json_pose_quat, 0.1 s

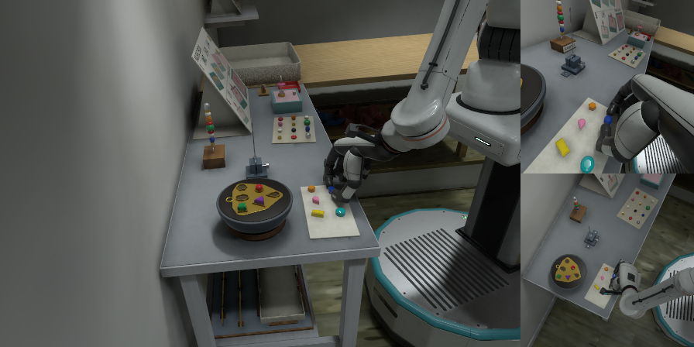R 582 58 2, 38 -4 -93, -17 -98 -3, 7, tips 24 46 154, 25 88 155, 9 61 94, -14 58 84, -30 58 76. Base. Camera 962 698 540, -25 -80 -54, -94 34 -7
{"arm": {"position": [0.582, 0.058, 0.002], "rotation": [0.005, 0.977, -0.088, 0.193], "gripper": 0.007, "thumb": [0.024, 0.046, 0.154], "index": [0.025, 0.088, 0.155], "middle": [0.009, 0.061, 0.094], "ring": [-0.014, 0.058, 0.084], "little": [-0.030, 0.058, 0.076]}, "base": [0.000, 0.000, 0.000]}

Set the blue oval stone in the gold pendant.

{"arm": {"position": [0.582, 0.059, 0.001], "rotation": [0.004, 0.977, -0.088, 0.193], "gripper": 0.000, "thumb": [0.025, 0.050, 0.152], "index": [0.026, 0.084, 0.154], "middle": [0.009, 0.061, 0.092], "ring": [-0.015, 0.058, 0.081], "little": [-0.030, 0.059, 0.073]}, "base": [0.000, 0.000, 0.001]}
